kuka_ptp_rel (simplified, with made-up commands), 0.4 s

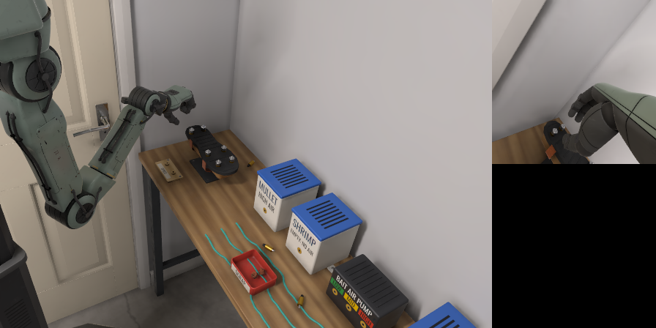R joints -6 1 127 3 -66 -3, 616 91 218, 41 7 -91, 89 15 42, 36, tips 19 29 148, 31 84 150, 9 83 149, -13 49 79. Torso joints 749. Base. Camera -297 -788 1014, 66 43 -62, 60 -79 9

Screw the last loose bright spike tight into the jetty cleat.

END
